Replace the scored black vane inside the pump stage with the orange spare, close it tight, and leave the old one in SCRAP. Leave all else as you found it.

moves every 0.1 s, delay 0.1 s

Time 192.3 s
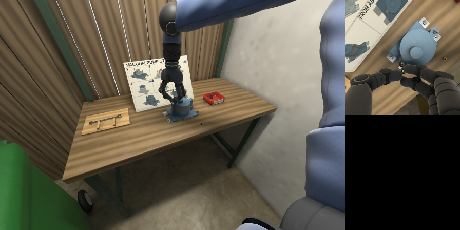C539 R499588392500600500589500455000t500488658i515512661m485506659e599473352 E487539

R501506503
R500505501
R499503499
R499502499
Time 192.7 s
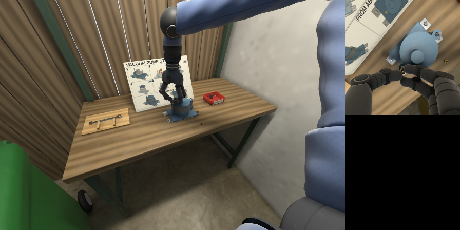C539 R500590393500600500589500455000t500488658i515512661m485506659e599475353 E487539

R499502499
R499503499
R499503498
R499503498t500502500i500493496m500499500
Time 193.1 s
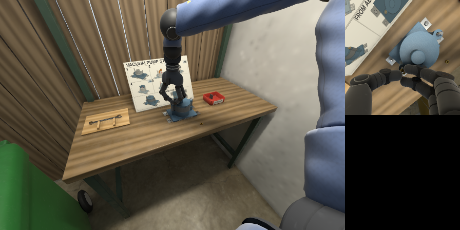C539 R500591393500600500589500455000t500488658i515512660m485506659e599475354 E487539

R499504498
R499504498500501500500t500503499m500498499
R499504499500508500500i500492496
R498504499499515500500t500504500
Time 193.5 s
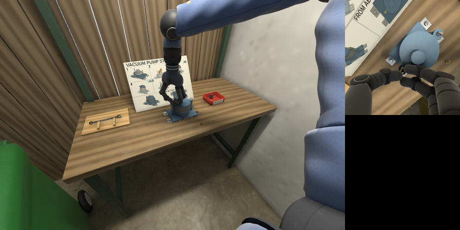C539 R500592393500600501587500450000t500488657i515513660m485504658e599476354 E487539

R498504499499518500500e502506504
R498503499500519500500i500491496e502505503
R498501499500520500500t500502501
R498501499500519500500
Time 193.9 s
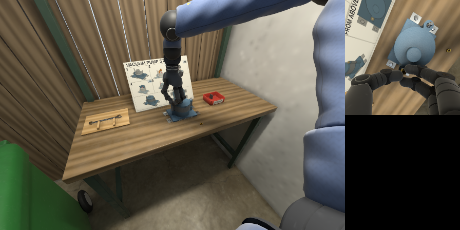C539 R500592394500600501569500428000t500490657i515514661m485504658e599478355 E487539

R498501499500519500500
R498501499499519500500
R499502499499519500500e501505503
R499502500500519500500
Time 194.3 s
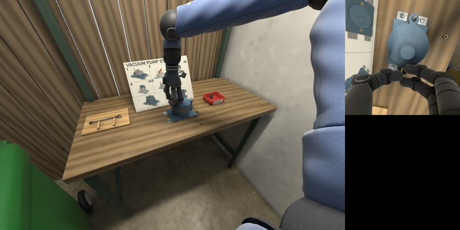C539 R499592394500600500546500411000t500490657i515514661m485504658e600479356 E487539

R499501500500519500500t500501501i500489493
R499501500500519500500
R499501500500519500500
R499501500500519500500
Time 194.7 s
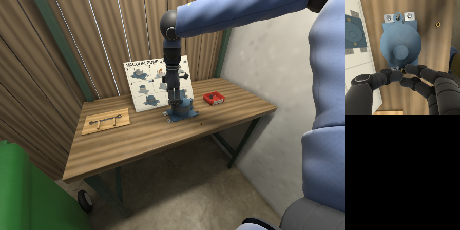C539 R499592394500600501518501402000t500490657i515514661m485504658e600481357 E487539

R499501500499519500500e501505503
R499502500499519500500
R499502499500519500500e497493497
R499501499500519500500e496489495
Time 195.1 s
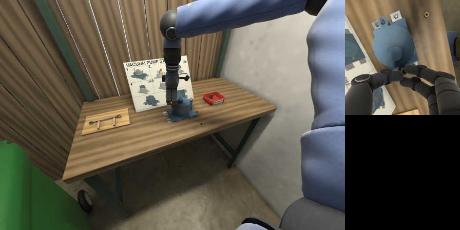C539 R499592395500600500493500400000t500490656i515514661m485504658e600482358 E487539

R499501500500519500500
R500502500500519500500
R500501500500519500500
R500501500500518500500e501505502
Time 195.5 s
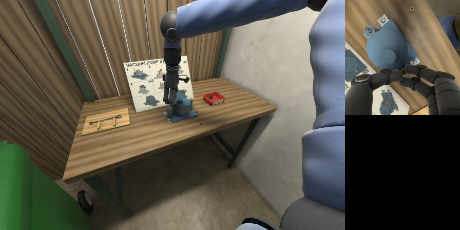C539 R500593395500600501461500408000t500490656i515513661m485504658e600481357 E487539

R499501500500511500500
R499501499
hold
hold
R499499499
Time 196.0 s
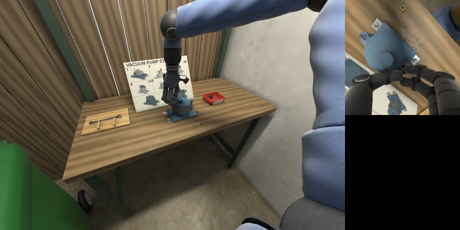C539 R500592395500600501452500412000t500490656i515513661m485504658e600480357 E487539

hold
hold
hold
R499499499
hold
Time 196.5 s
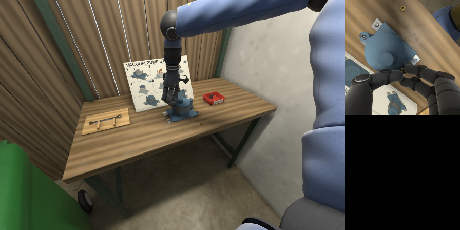C539 R500592395500600500452500412000t500490657i515513661m485504658e600480357 E487539

hold
hold
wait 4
Rt500501501i500491495
Ri500497498
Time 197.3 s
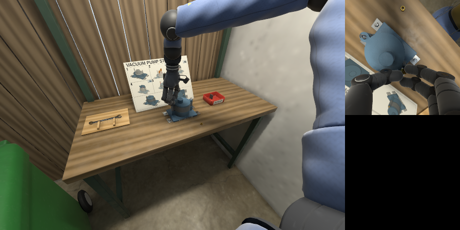C539 R500592395500600501453500412000t500490657i515513661m485504658e600480357 E487539

Rt500499500i500501500m500501500
Rt500498500i500502500m500502500
Rt500496500i500504500m500504500
Rt500494501i500505500m500505500
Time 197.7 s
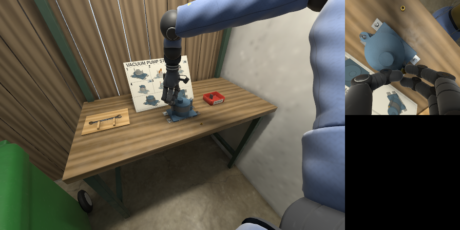C539 R500592395500600501453500412000t500488657i515515661m485506658e600480357 E487539

Rt500487502i500510499m500516501
Rt500486502i500510499m500517501
Rm500515502
Ri500503500m500508501
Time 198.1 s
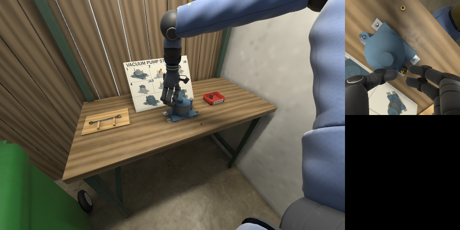C539 R500592395500600501453500412028t500474659i515525660m485523659e600480357 E487539

hold
hold
hold
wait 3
R499498499505500497500
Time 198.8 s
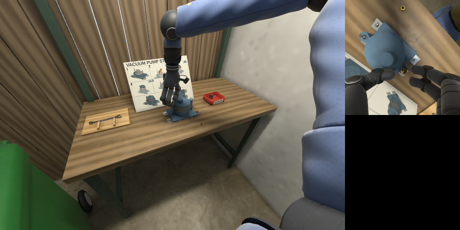C539 R500592395500600501453500412032t500472659i515526660m485526660e600480357 E487539

R499499499509500495500
R498500499507501496500
R499502500
R500503502
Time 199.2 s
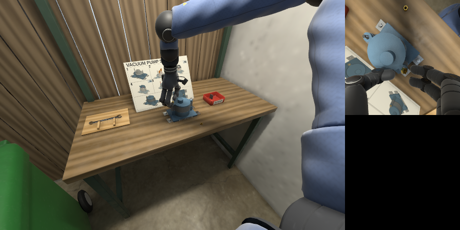C539 R500593396505599509452511413032t500472659i515526660m485526660e597478356 E487539

R500502502
R500501500
hold
hold
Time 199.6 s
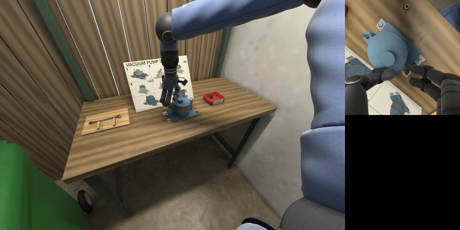C539 R500594396505599509452511413032t500472659i515526660m485526660e596478357 E487539

R499498499
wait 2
R499499500
hold
R500499500
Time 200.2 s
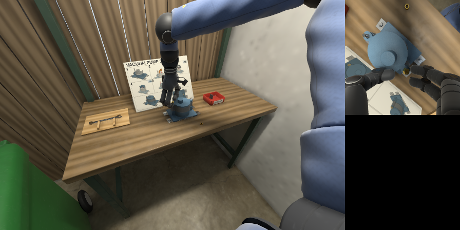C539 R500594397505599509452511413032t500472659i515526660m485526660e596478357 E487539

R500498500
hold
R499497500
hold
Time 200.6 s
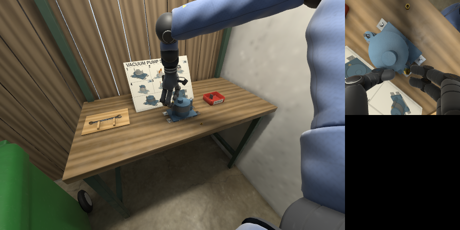C539 R500593397505599509452511413032t500472659i515526660m485526660e596478357 E487539

hold
R500498500
R500497500
hold
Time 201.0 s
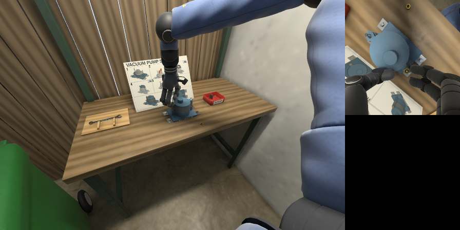C539 R500593397505599509452511413032t500472659i515526660m485526660e596478357 E487539

R499498499
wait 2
R499498498
R499498496499499500500
R497498494495499503500
R496499493491497505500
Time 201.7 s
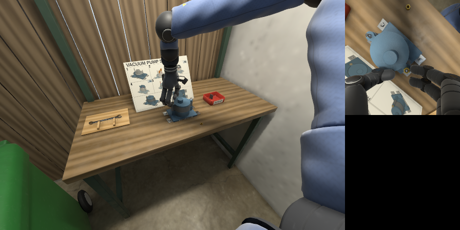C539 R500593397505600509453510412032t500472659i515526660m485526660e596478357 E487539

R497500495494487503500e506505501
R498499497498476501500e501498498
R498498496500471500500
R499499496500470500500
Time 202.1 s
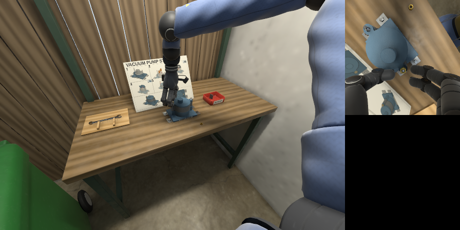C539 R499593395500600500476500403032t500472659i515526660m485526660e598479356 E487539

R499499497500471500500e499496498
R499499498501473500500
R499499498501484500500
R500499498500495500500
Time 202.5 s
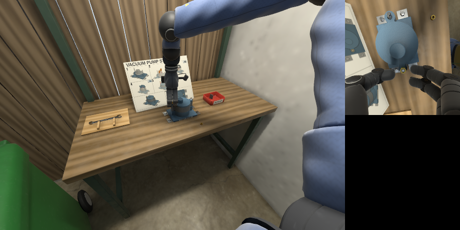C539 R499593394500600500518500402032t500472659i515526660m485526660e598477355 E487539

hold
hold
R499498499t500506499i500495499m500496500
Ri500495499m500495500
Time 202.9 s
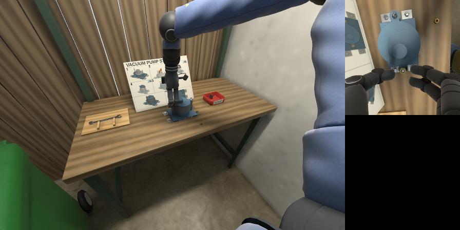C539 R499593394500600500520500402030t500473659i515525660m485525660e598477355 E487539

Rt500506500i500495500
Ri500495500m500495500
Ri500496500m500495500
Rt500502500i500495500m500495500
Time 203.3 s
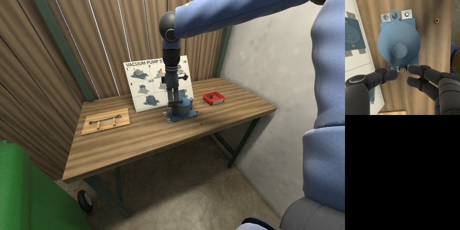C539 R499593394500600500519500402018t500479659i515519660m485519660e598477355 E487539

Rt500503499i500495500m500495500
Rt500504499i500495500m500495500
Rt500504500i500495500m500495500
Rt500504500i500499500m500495500
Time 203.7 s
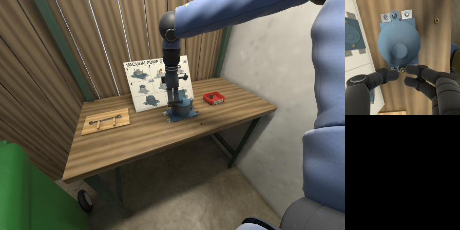C539 R499593394500600500519500402009t500483658i515514660m485513660e598477355 E487539

Rt500504500i500501500m500495500
Rt500504500i500501500m500495500
Rt500499500i500499500m500499500
Rt500501499i500497499m500500499
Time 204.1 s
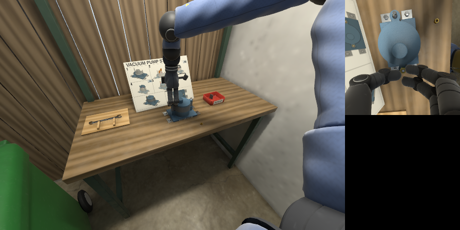C539 R499593394500600500519500402004t500486659i515515660m485508660e598477355 E487539

Rt500502498i500495498m500499499
R499499499500505500500t500503498
R499499500500513500500t500502499i500497499m500500499
R499499500500517500500t500503499i500496499m500499500e502504502
R499499500500518500500t500503498i500495498m500499500
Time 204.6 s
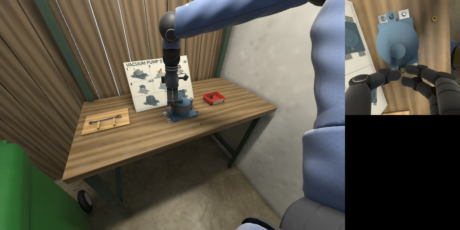C539 R499593394500600500507500400003t500486658i515514660m485508659e598478356 E487539

R500499500500518500500i500496498
R500499499500518500500t500502499i500497499
R500499499500518500500
R500499500500518500500t500503499e501504503
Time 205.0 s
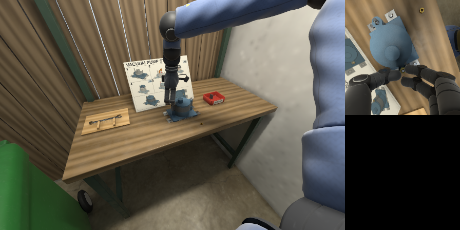C539 R499593395500600500482500402002t500486658i515514660m485507659e599479356 E487539

R500499500499518500500t500504498i500496498
R500499499499517500500
R500499499500512500500
Rm500499499
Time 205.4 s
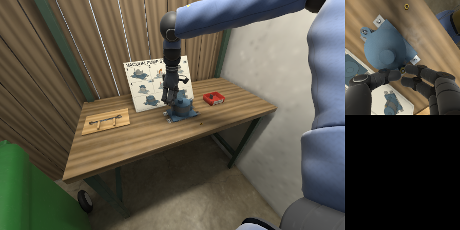C539 R499593395499600500454500411002t500486658i515514661m485507659e600481357 E487539

R499499498t500504497i500495497
Rt500505497m500498499
hold
Rt500502499i500498499m500499500
Rt500499500i500501500m500501500
Rt500498500i500502500m500503500
Rt500497500i500503500m500505500
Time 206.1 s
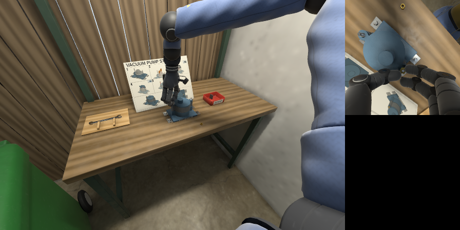C539 R499593395500600500452500412003t500485658i515515660m485506658e600481357 E487539

Rt500496500i500504500m500506501
Rt500491500i500509500m500514501
Rt500489500i500510500m500516502
hold
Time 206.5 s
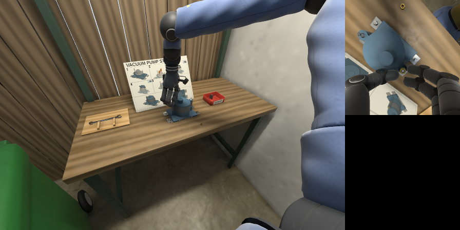C539 R499593395499600500452500412022t500477658i515522660m485519659e600482357 E487539

Rm500507501
Rm500503500
hold
Rm500501500
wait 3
R499487499t500505500i500494499m500495500
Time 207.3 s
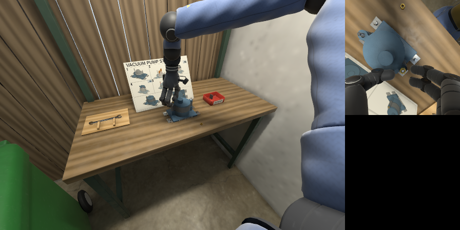C539 R499593395499600500452500412032t500472658i515526661m485526660e600482357 E487539

R501476497500499500500e501488491
R511475492500490500500t500505500
R522482486500481499500t500501500i500499500m500499500
R531490483501474500500i500499500m500499500
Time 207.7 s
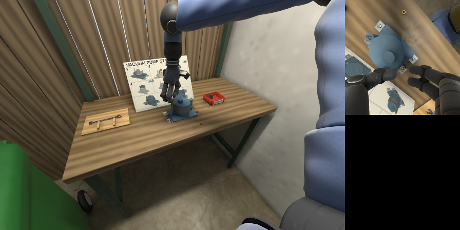C539 R501586394499600500458500409022t500477658i515521660m485522660e602477353 E487539

R536497480501470500500i500499500m500499500
R538499479500468499500t500502499i500497499m500496499e535500480
R536499479500468499500t500501500i500500501m500500501e534500479
R535498479500469499500i500501500m500501500e535504479
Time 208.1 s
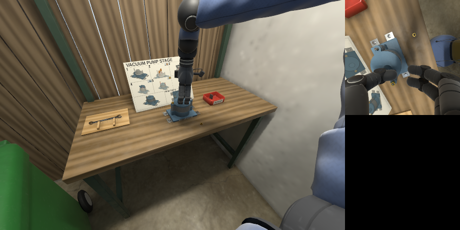C539 R518584385499600501508501400020t500477658i515520659m485519659e621476342 E487539

R536499479500468499500e536506478
R533503481500468500500i500501500m500501500e533508480
R528510483500471499500
R521525487500481499500
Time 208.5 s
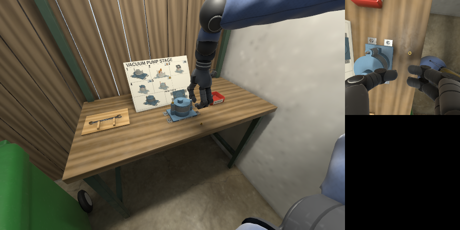C539 R534585376499600501554501416021t500478658i515521660m485521660e635479334 E487539

R514539491499491499500
R507543496e506522511
R501540498e502517512
R499530498501500500500
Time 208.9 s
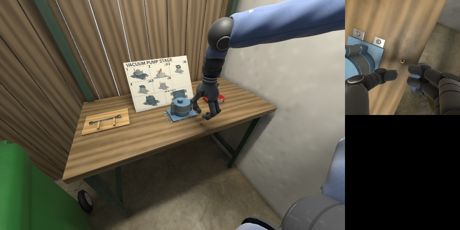C539 R539602374500600500564500424021t500478658i515521660m485521660e638488338 E487539

R499520498
R499509498
hold
R500498499
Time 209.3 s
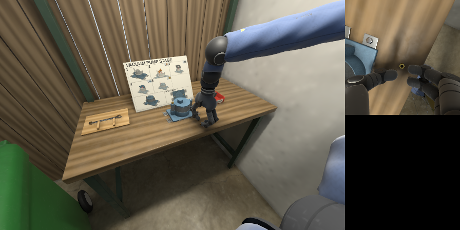C539 R539610373500600500565500424021t500478658i515521660m485521660e638491340 E487539

hold
R499499500
R499501501500501500500
R499504501500502500500
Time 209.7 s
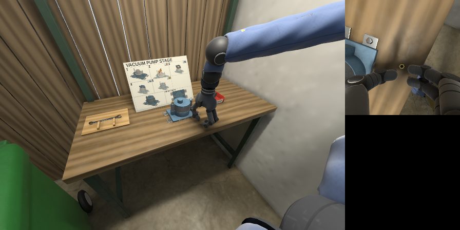C539 R539610373500600500565500424021t500478658i515521660m485521660e638491340 E487539

R499505500500502500500
R499505500
R499505499500502500500
R499505498
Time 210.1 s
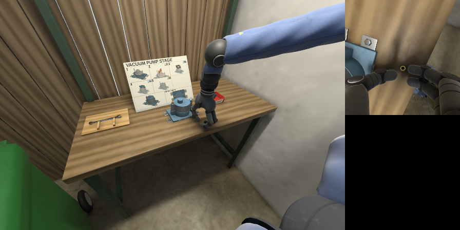C539 R539613374500600500563500422021t500478658i515521660m485521660e637493341 E487539

R500505499500501500500
R500504499500501500500
R499502499
R499501499
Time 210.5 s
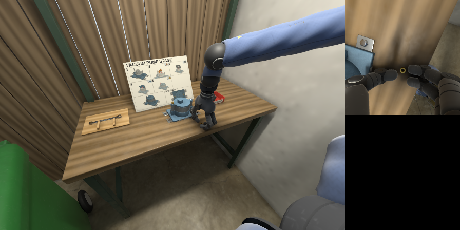C539 R539616374500600500561500421021t500478658i515521660m485521660e637494342 E487539

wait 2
R499499499
hold
Rt500504500i500496500m500496500
Rt500505500i500495500m500495500
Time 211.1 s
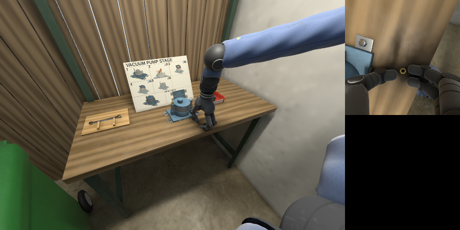C539 R539616374500600500561500421020t500478658i515520660m485520660e637494343 E487539

Ri500495500m500495500
Rt500504500i500495500m500495500
Ri500495500m500495500
Rt500503500i500495500m500495500
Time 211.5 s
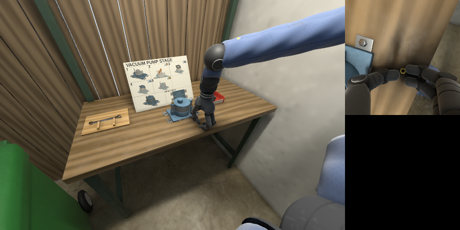C539 R539616374500600500561500421008t500484659i515514660m485514660e637494343 E487539

Rt500503500i500495500m500495500
Rt500499500i500500499m500495500
Rt500500499i500499499m500500499
Rt500502498i500497498m500500499
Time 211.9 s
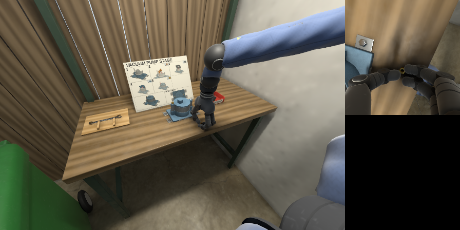C539 R539616374500600500561500421005t500484659i515513660m485509660e637494343 E487539

Rt500505497i500496498m500499498
Rt500506497i500494498m500497499
Rm500497499
Rt500506497
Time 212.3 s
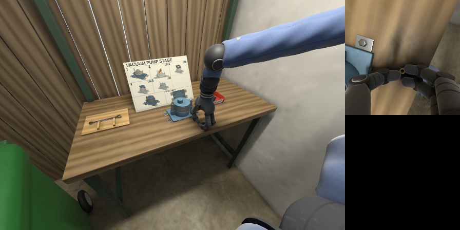C539 R539616374500600500561500421003t500485658i515513660m485508658e637494343 E487539

Rt500506497i500493497m500498499
hold
hold
R500488498e502494494
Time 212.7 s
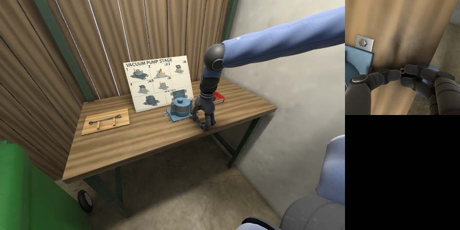C539 R539616374500600500561500421002t500485659i515513661m485506657e637494343 E487539

R500475498
R499462499t500506497i500491496
R499454499e503483485
R498449500e501478483
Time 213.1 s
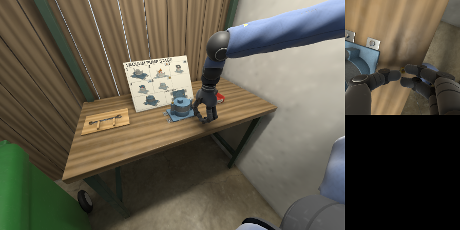C539 R539601374499600500561500421002t500485659i515514661m485506657e639487336 E487539

R497449502e499479484
R494457510500496499500e493482492
R490469520500491499500e485485501
R485483529500486499500e478489511
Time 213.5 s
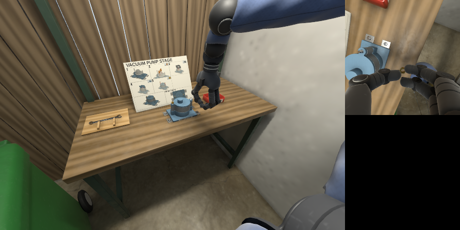C539 R537583379500600500566500425002t500485659i515513661m485506657e635478333 E487539

R483493535500484500500e475493516
R482497537500483500500e474495517
R483499536501483500500e473497517
R484502533502484500500e476499516
